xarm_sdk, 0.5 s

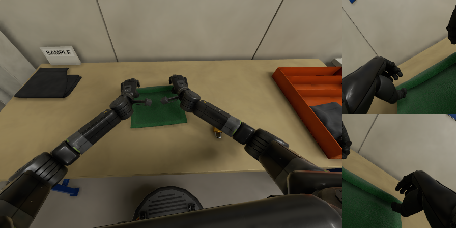R 641 -98 61, 58 13 -80, 80 3 59, 28, tips 15 26 124, 21 68 125, 4 68 125, -12 69 121, -28 70 109. L 641 88 60, 58 -13 -80, -81 3 -59, 29, tips 15 -25 124, 21 -69 125, 4 -68 125, -13 -69 121, -28 -71 109. Base. Head -8 52. Camera 82 -10 586, 58 -9 -81, -14 -99 0
right.set_servo_cartesian([640.9, -97.9, 61.5, 143.5, -5.2, 95.9])
right.set_gripper_position(247)
right.move_thumb(15.1, 25.6, 124.4)
right.move_index(21.1, 68.5, 125.3)
right.move_middle(4.1, 68.4, 125.2)
right.move_ring(-12.1, 69.0, 121.3)
right.move_little(-27.8, 70.5, 109.0)
left.set_servo_cartesian([641.2, 87.5, 60.1, -143.8, -5.2, -95.8])
left.set_gripper_position(255)
left.move_thumb(15.1, -24.9, 123.9)
left.move_index(21.0, -68.9, 124.9)
left.move_middle(4.1, -68.4, 125.1)
left.move_ring(-12.8, -68.7, 121.3)
left.move_little(-27.7, -70.7, 109.4)
base.move(0.0, 0.0, 0.0)
head.move(-8.0, 52.1)

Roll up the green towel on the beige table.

right.set_servo_cartesian([654.5, -97.6, 70.9, 162.3, -7.0, 94.0])
right.set_gripper_position(250)
right.move_thumb(15.0, 25.6, 124.3)
right.move_index(21.1, 68.6, 125.3)
right.move_middle(3.9, 69.0, 125.4)
right.move_ring(-12.2, 68.6, 121.8)
right.move_little(-28.2, 69.9, 109.2)
left.set_servo_cartesian([654.7, 86.9, 69.7, -162.7, -7.2, -94.0])
left.set_gripper_position(258)
left.move_thumb(15.4, -24.4, 124.2)
left.move_index(20.9, -69.5, 124.8)
left.move_middle(4.1, -68.7, 125.1)
left.move_little(-27.7, -70.6, 109.3)
base.move(0.0, 0.1, 0.0)
